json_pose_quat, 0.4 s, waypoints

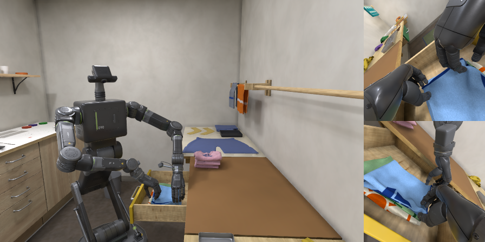R 431 78 756, 5 5 -100, 70 71 7, 20, tips 15 29 125, 21 64 126, 4 64 125, -13 65 121, -28 66 110. L 528 161 742, 3 -2 -100, -72 70 -4, 21, tips 15 -28 125, 21 -64 125, 4 -64 125, -12 -65 122, -27 -67 109. Base. Camera 1378 -587 1390, -71 68 -18, 69 72 -1
{"right": {"position": [0.431, 0.078, 0.756], "rotation": [0.014, 0.377, 0.926, 0.031], "gripper": 0.020, "thumb": [0.015, 0.029, 0.125], "index": [0.021, 0.064, 0.126], "middle": [0.004, 0.064, 0.125], "ring": [-0.013, 0.065, 0.121], "little": [-0.028, 0.066, 0.110]}, "left": {"position": [0.528, 0.161, 0.742], "rotation": [0.007, -0.390, 0.921, -0.016], "gripper": 0.021, "thumb": [0.015, -0.028, 0.125], "index": [0.021, -0.064, 0.125], "middle": [0.004, -0.064, 0.125], "ring": [-0.012, -0.065, 0.122], "little": [-0.027, -0.067, 0.109]}, "base": [0.000, 0.000, 0.000]}

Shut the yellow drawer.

{"right": {"position": [0.427, 0.072, 0.758], "rotation": [-0.009, 0.377, 0.926, -0.016], "gripper": 0.023, "thumb": [0.015, 0.028, 0.125], "index": [0.021, 0.066, 0.125], "middle": [0.004, 0.066, 0.125], "ring": [-0.013, 0.066, 0.121], "little": [-0.028, 0.068, 0.110]}, "left": {"position": [0.536, 0.152, 0.743], "rotation": [-0.003, -0.390, 0.921, 0.004], "gripper": 0.026, "thumb": [0.015, -0.026, 0.125], "index": [0.021, -0.068, 0.125], "middle": [0.004, -0.067, 0.125], "ring": [-0.012, -0.068, 0.122], "little": [-0.027, -0.070, 0.109]}}
